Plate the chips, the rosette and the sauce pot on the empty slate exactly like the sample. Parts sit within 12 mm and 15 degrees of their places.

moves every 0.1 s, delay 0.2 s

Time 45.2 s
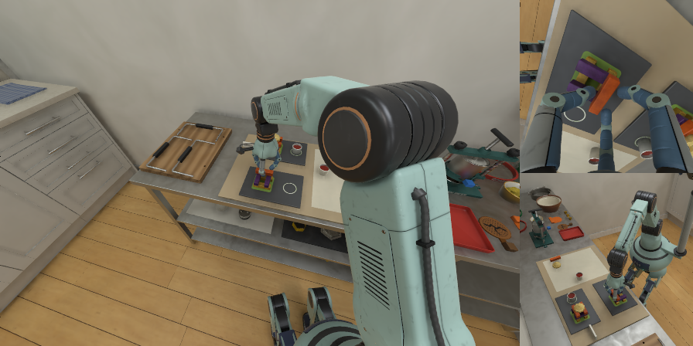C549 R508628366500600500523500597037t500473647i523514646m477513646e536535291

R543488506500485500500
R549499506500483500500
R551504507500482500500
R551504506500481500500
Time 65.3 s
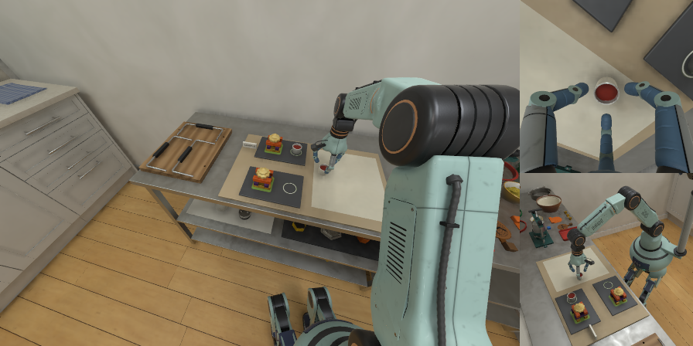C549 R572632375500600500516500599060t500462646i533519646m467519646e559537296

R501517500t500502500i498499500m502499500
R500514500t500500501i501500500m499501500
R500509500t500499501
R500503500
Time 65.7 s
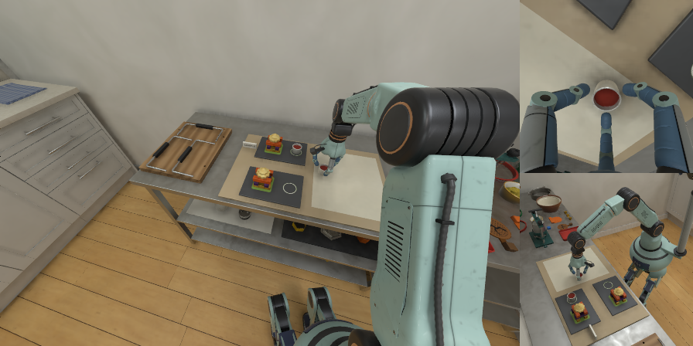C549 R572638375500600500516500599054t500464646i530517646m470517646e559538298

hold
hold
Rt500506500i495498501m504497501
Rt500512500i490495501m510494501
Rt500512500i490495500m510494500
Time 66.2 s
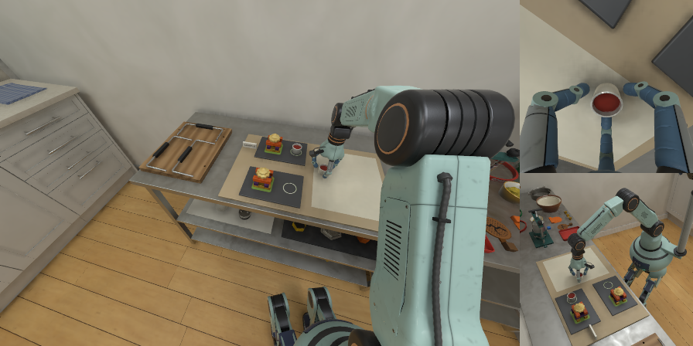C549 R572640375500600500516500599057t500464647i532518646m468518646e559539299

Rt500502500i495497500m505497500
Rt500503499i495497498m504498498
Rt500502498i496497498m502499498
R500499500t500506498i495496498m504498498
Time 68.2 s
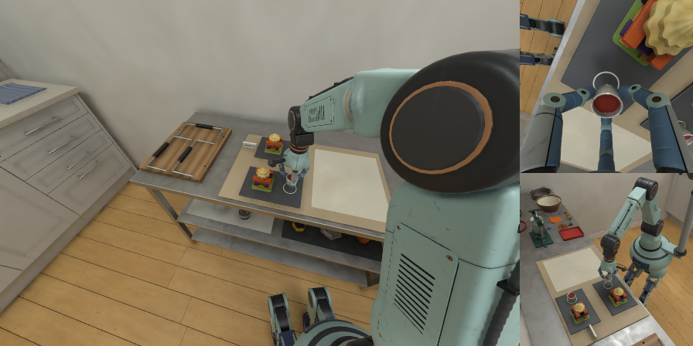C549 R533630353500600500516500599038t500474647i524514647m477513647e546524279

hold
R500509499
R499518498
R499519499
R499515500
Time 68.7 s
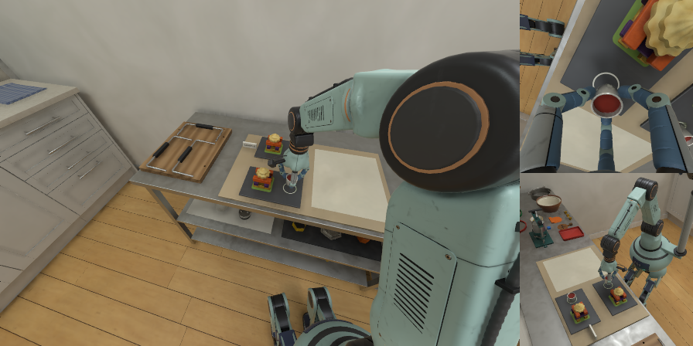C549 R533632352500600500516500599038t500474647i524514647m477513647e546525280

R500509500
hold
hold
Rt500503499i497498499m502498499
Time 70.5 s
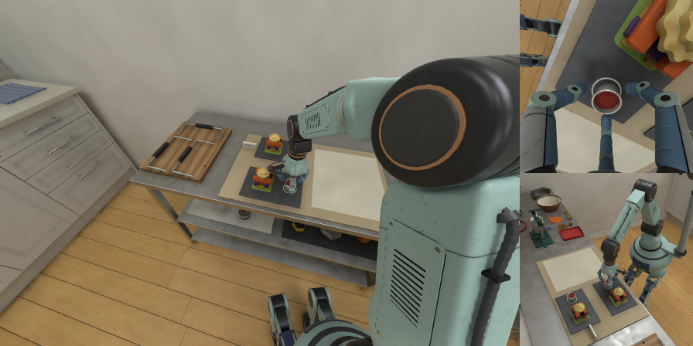C549 R533635352500600500516500599062t500461647i534520647m466519647e546526282

R502458490
R504461483
R505466478500500500500
R504473478
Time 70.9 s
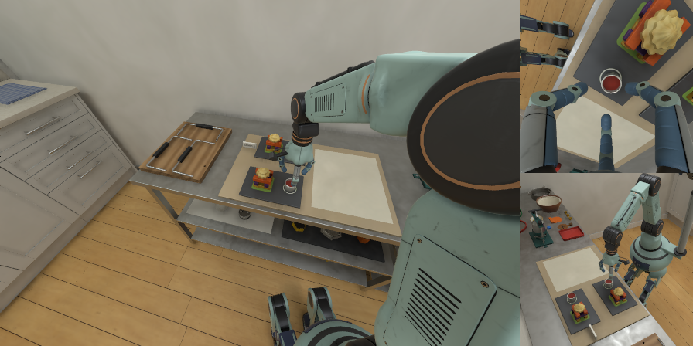C549 R534618349500600500516500599062t500461647i534520647m466519647e547521273

R503481483
R502490490
hold
R500500500
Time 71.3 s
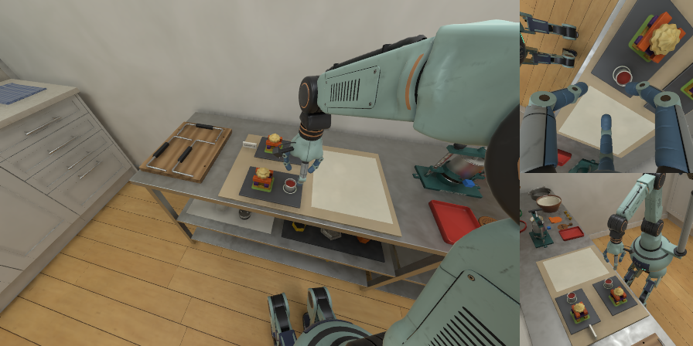C549 R535607340500600500516500599062t500461647i534520647m466519647e550516261

hold
hold
hold
hold
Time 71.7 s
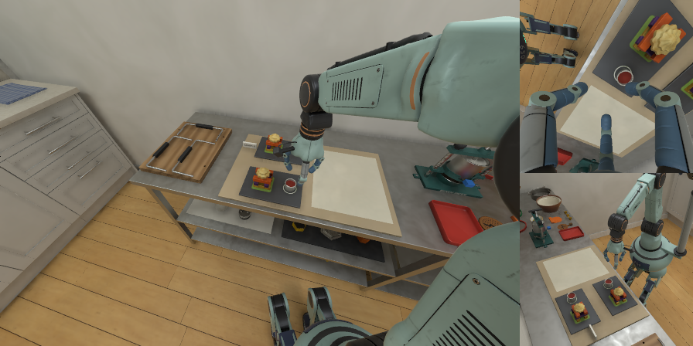C549 R535607340500600500516500599062t500461647i534520647m466519647e550516260

hold
hold
hold
hold
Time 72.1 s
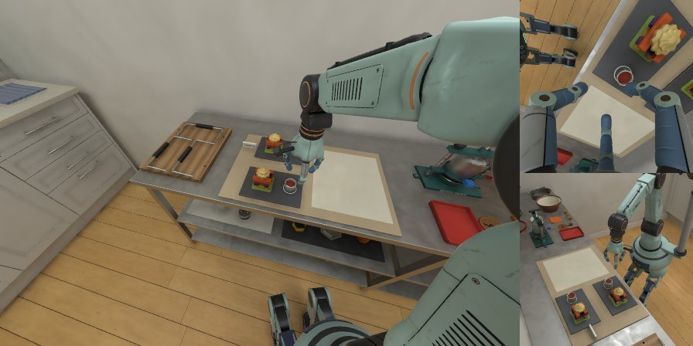C549 R535607340500600500516500599062t500461647i534520647m466519647e550516260

hold
hold
hold
hold
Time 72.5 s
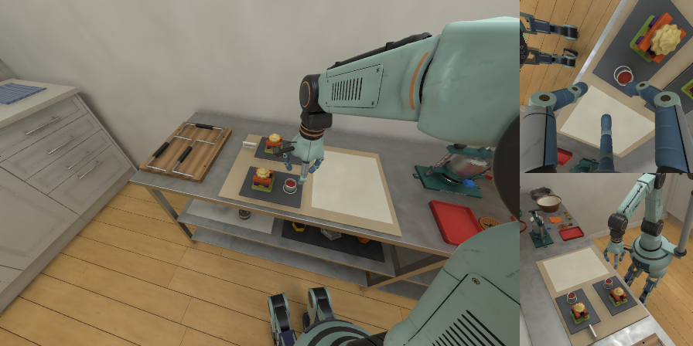C549 R535607340500600500516500599062t500461647i534520647m466519647e550516260

done
